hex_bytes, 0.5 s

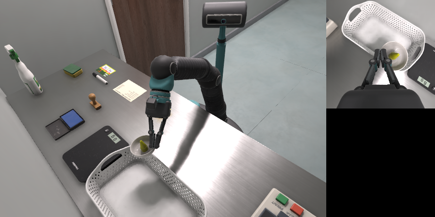R -85 568 429, -19 69 -70, -98 -7 19, 3. Camera 730, -7 70 71, 99 10 0

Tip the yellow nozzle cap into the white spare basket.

82677AC588D184283EFFB
